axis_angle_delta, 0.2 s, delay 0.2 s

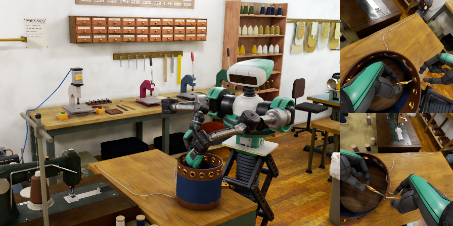R 452 -63 1055, 0 47 -88, 62 -69 -37, 5, tips 15 32 124, 16 61 125, 6 44 75, -10 40 66, -21 39 60. L 527 11 1047, -84 -13 -53, -49 61 62, 0, tips 15 -37 124, 16 -55 125, 7 -45 62, -10 -43 56, -22 -41 51. Base. Camera 1875 933 1708, -75 -61 -25, -64 77 2

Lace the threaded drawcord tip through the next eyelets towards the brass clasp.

right position: 0.0 0.0 0.1; gripper: 0.5; thumb: 0.0 0.1 0.0; index: 0.0 0.0 0.0; middle: 0.0 0.0 0.0; ring: 0.0 0.0 -0.1; little: 0.0 0.0 0.0
left position: 0.2 0.0 0.1; rotation: 0.81 -0.59 0.02 0.8; thumb: 0.2 -1.1 -0.3; index: 0.1 0.9 -0.3; middle: 0.0 0.0 0.0; ring: 0.0 0.0 0.0; little: 0.1 0.1 0.1
base: 0.0 0.0 0.0
